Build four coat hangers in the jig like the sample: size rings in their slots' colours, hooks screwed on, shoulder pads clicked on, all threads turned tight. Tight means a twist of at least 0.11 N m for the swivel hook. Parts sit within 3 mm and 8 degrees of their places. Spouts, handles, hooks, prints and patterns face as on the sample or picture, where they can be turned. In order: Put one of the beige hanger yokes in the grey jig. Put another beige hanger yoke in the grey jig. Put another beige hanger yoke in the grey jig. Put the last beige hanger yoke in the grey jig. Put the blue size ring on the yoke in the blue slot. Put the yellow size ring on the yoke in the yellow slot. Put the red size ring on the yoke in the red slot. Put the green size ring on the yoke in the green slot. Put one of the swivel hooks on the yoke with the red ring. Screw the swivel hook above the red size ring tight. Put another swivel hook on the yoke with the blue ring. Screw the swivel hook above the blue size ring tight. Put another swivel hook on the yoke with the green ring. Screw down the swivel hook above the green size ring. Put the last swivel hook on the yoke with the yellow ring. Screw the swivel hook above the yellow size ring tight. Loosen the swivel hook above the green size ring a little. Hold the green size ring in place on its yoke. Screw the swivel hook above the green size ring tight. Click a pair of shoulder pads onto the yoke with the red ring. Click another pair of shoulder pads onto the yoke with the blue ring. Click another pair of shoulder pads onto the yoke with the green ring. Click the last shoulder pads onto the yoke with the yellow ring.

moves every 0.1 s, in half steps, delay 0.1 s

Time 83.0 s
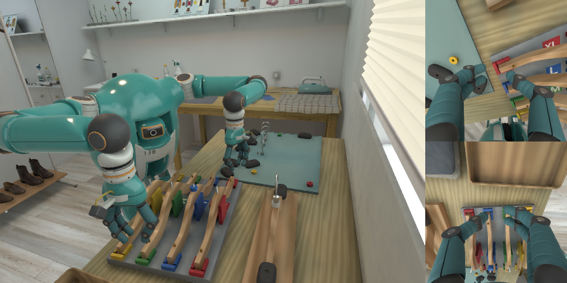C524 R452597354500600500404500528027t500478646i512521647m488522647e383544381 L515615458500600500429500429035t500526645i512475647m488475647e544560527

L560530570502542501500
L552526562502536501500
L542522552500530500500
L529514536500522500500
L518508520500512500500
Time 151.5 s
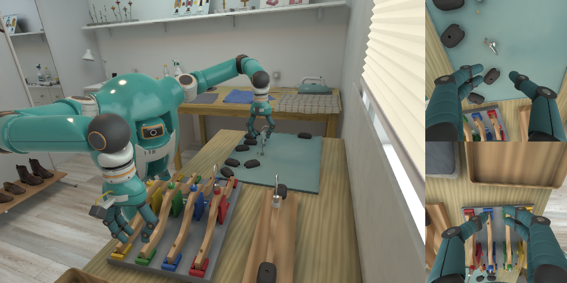C524 R452597354500600500404500528027t500478646i512521647m488522647e383544381 L545609511500600499585499447045t500531646i512470646m488470647e534542585

L515508528502492501500
L507504514502496501500
hold
hold
hold
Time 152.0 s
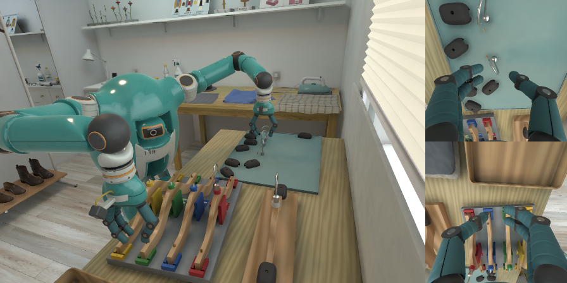C524 R452597354500600500404500528027t500478646i512521647m488522647e383544381 L549611518500600500589500454045t500531646i512470646m488470647e530539589

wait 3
L498506499500506500500
L497514501500514500500t500495500i500503501m500504500
L497532503500518500500i500504501m500505500
L497548501501516498500i500504500
L497562501501510498500t500496499i500503499m500503499
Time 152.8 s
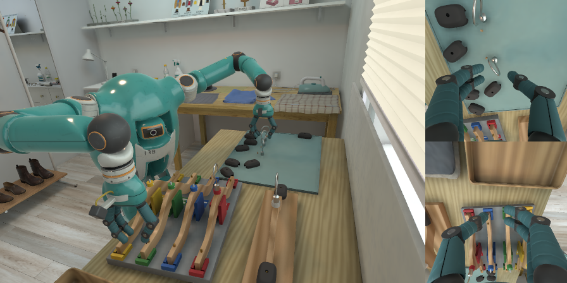C524 R452597354500600500404500528027t500478646i512521647m488522647e383544381 L548614518500600500584500446039t500528646i512472647m488472647e530540589

L500568500t500497500i500504500m500503500
L500566500t500495500i500505500m500505500
L500554500t500496500
L500536500t500495500i500505500m500505500
L500520500t500495500i500505500m500505500
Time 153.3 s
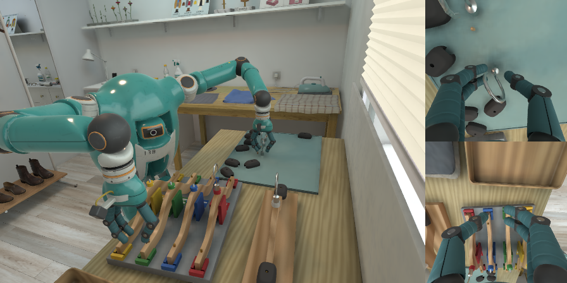C524 R452597354500600500404500528027t500478646i512521647m488522647e383544381 L548631518500600500582500443027t500522645i512478647m488478647e534547586

L500508500t500495500i500505500m500505500
Lt500495500i500505500m500505500
Lt500495500i500505500m500505500
Lt500495500i500505500m500505500
L500500500t500495500i500505500m500505500
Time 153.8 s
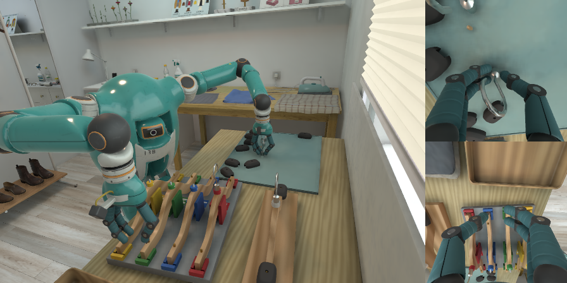C524 R452597354500600500404500528027t500478646i512521647m488522647e383544381 L548634518501600500582500443013t500515645i512485647m488485647e534548586

Lt500498500i500505500m500505500
Li500501499m500501499
Lt500494497i500504498m500504498
Lt500489495i500507497m500507497
Lt500487494i500510496m500509496
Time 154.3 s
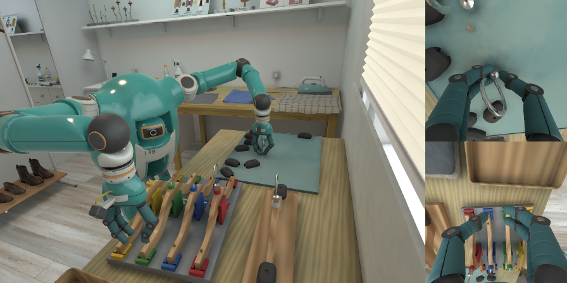C524 R452597354500600500404500528027t500478646i512521647m488522647e383544381 L548634518501600500582500443008t500513646i512488647m488488647e534548586

hold
Lm500510496
L500498500
L500494500
L500484500m500509497
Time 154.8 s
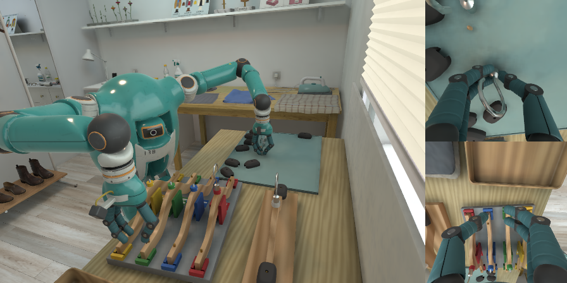C524 R452597354500600500404500528027t500478646i512521647m488522647e383544381 L548634518501600500582500443005t500511645i512489646m488489646e534548586

L496470494
L489456485
L482442471499496502500
L474432459499492502500e508490480
L466430447500492500500
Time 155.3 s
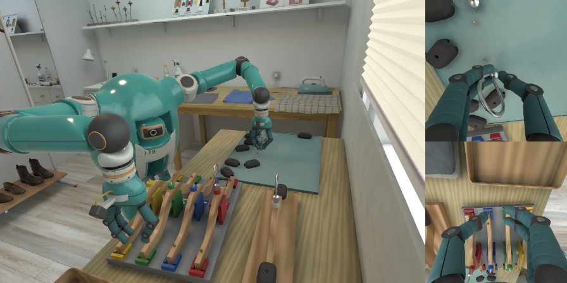C524 R452596354500600500404500528027t500478646i512521647m488522647e383544381 L546624515500600500583500444005t500511645i512489646m488489646e534546586

L459432438500492500500
L455444430500490500500
L451456424499490502500
L447468418499488502500
L444478414500488500500
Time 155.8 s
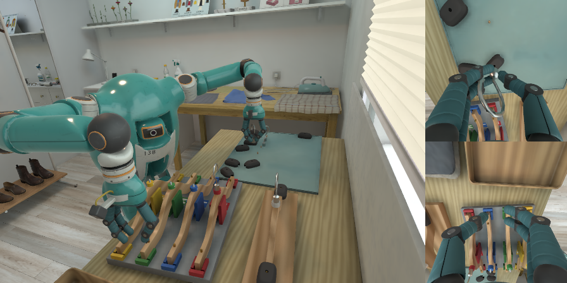C524 R452596354500600500404500528027t500478646i512521647m488522647e383545381 L534607497500600500587500451005t500511645i512489646m488489646e541548572

L441484411500488500500e522516394
L441486411499488502500e512508391
L441484411499486502500
L441486411500486500500
L441484411498488499500
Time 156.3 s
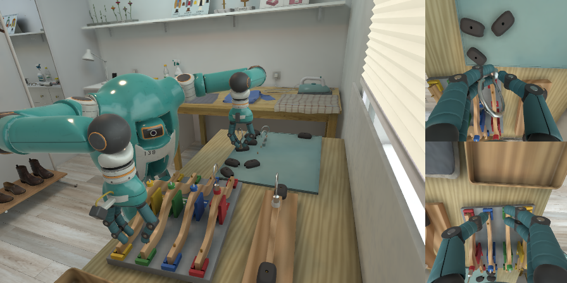C524 R452597354499600500404499528027t500478646i512521647m488522647e383545381 L519602473500600500592500461005t500511645i512489646m488489646e545553542

L441486413497488501500
L443486412497488501500
L443486412500488500500
L441484411500488500500
L439484410498488499500
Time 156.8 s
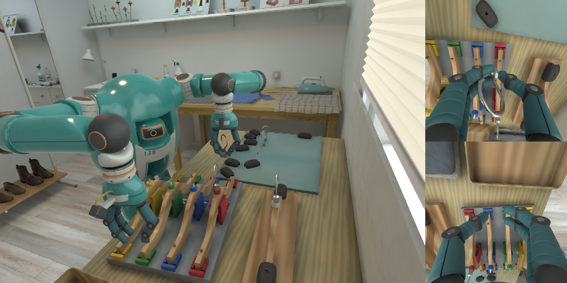C524 R452597354500600500404500528027t500478646i512521647m488522647e383545381 L503598449500600500596500473005t500511645i512489646m488489646e539552513

L441486411497488501500
L443486412497488501500
L444490414500488500500
L445496419500488500500
L453506431498490499500
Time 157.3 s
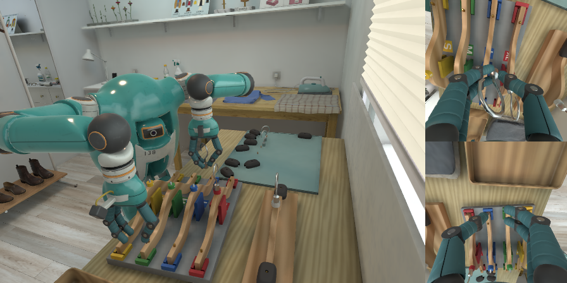C524 R452597354500600500404500528027t500478646i512521647m488522647e383545381 L487594424500600500599500484005t500511645i512489646m488489646e522549488

L464510444498492499500
L477512462
L485512479497498501500
L495508491
hold
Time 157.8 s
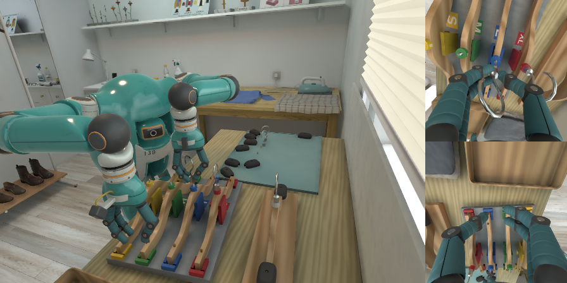C524 R452597354500600500404500528027t500478646i512521647m488522647e383545381 L478597411500600500600500491005t500511645i512489646m488489646e509549478

L500500500
hold
hold
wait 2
L501500503
L500502504
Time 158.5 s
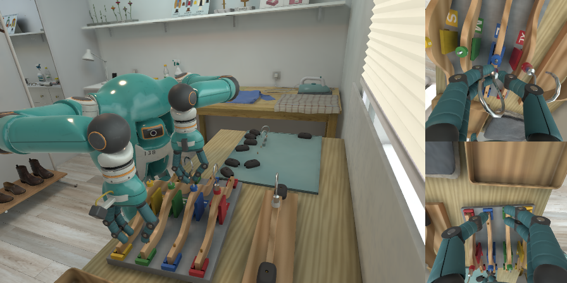C524 R452597354500600500404500528027t500478646i512521647m488522647e383545381 L478597410499600499600500491005t500511645i512489646m488489646e509550478

L502504505
L503504508503500499500
L503504508
L503504508
L503506508
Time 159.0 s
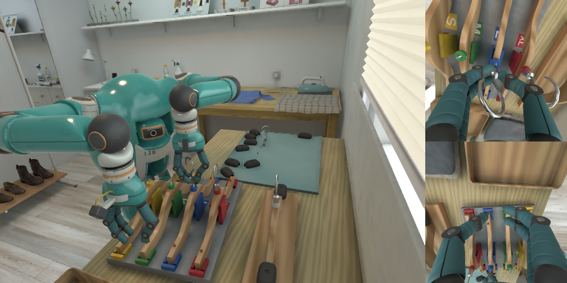C524 R452597354500600500404500528027t500478646i512521647m488522647e383545381 L478598412500600501600500491005t500511645i512489646m488489646e510550478

L501506507
L502508505
L501508503
L500510500
L500510500
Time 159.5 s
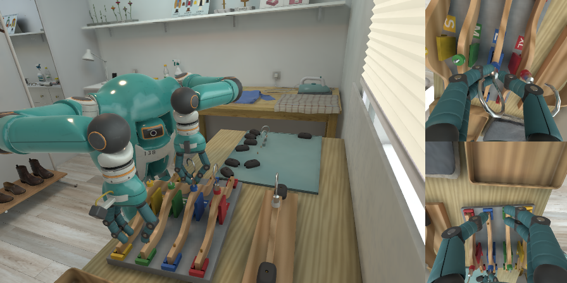C524 R452597354500600500404500528027t500478646i512521647m488522647e383545381 L479600414500600500600500491005t500511645i512489646m488489646e512551480

L500510500
L500508500500502500500
L500506500m500510495
L500502500500500500500
hold
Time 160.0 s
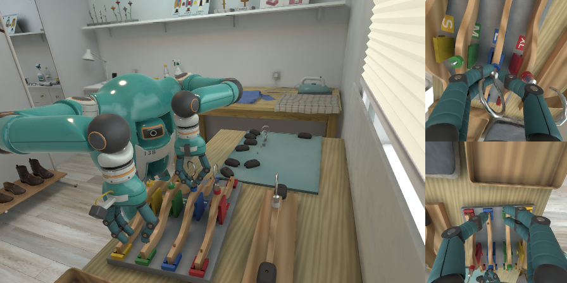C524 R452597354500600500404500528027t500478646i512521647m488522647e383545381 L479602414500600501599500490005t500511645i512489646m488490646e512552480

hold
L498502499500520500500
L498502499500544500500
L499502497500560500500
L499502497500572500500m500508497
L498502499500576500500
